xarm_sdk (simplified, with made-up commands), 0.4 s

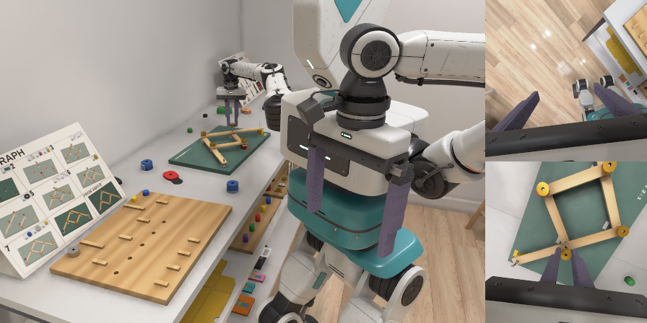R -137 -794 866, -1 0 -100, 74 -67 0, 25. L 349 268 1107, 0 0 -100, 0 -100 0, 128. Base. Camera 749 570 1442, -51 -74 -43, -82 57 -2
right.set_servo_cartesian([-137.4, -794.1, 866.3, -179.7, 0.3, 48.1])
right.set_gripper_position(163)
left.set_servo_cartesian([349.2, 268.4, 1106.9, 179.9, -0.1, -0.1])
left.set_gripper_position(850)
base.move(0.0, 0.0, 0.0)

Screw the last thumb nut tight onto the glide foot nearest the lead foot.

right.set_servo_cartesian([-132.4, -787.2, 862.1, -179.8, 0.2, 48.1])
right.set_gripper_position(3)
base.move(-0.2, 0.0, 0.0)
